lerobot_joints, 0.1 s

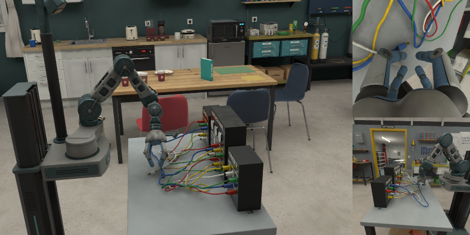R joints -79 71 36 122 41 26 132, 398 1 69, -6 -60 -80, -77 -48 43, 37, tips 0 -28 158, 28 0 158, 0 28 157, -28 0 157. Torso joints 589. Base. Camera 348 -1524 862, 9 93 -35, 99 -11 -3
{"j1.pos": -78.6, "j2.pos": 70.8, "j3.pos": 35.9, "j4.pos": 121.8, "j5.pos": 40.7, "j6.pos": 25.9, "j7.pos": 131.9, "grip.pos": 23, "thumb_x.pos": 0.0, "thumb_y.pos": -27.8, "thumb_z.pos": 157.6, "index_x.pos": 28.3, "index_y.pos": 0.0, "index_z.pos": 157.6, "middle_x.pos": 0.0, "middle_y.pos": 28.3, "middle_z.pos": 157.3, "ring_x.pos": -28.2, "ring_y.pos": 0.0, "ring_z.pos": 157.4, "t1.pos": 589.1, "forward.pos": 0.0, "left.pos": 0.0, "turn_left.pos": 0.0}

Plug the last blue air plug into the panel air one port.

{"j1.pos": -77.8, "j2.pos": 67.5, "j3.pos": 41.6, "j4.pos": 118.9, "j5.pos": 45.3, "j6.pos": 23.2, "j7.pos": 131.5, "grip.pos": 23, "thumb_x.pos": 0.0, "thumb_y.pos": -27.7, "thumb_z.pos": 157.6, "index_x.pos": 28.2, "index_y.pos": 0.0, "index_z.pos": 157.6, "middle_x.pos": 0.0, "middle_y.pos": 28.2, "middle_z.pos": 157.4, "ring_x.pos": -28.1, "ring_y.pos": 0.0, "ring_z.pos": 157.5, "t1.pos": 589.0, "forward.pos": 0.0, "left.pos": 0.0, "turn_left.pos": 0.0}
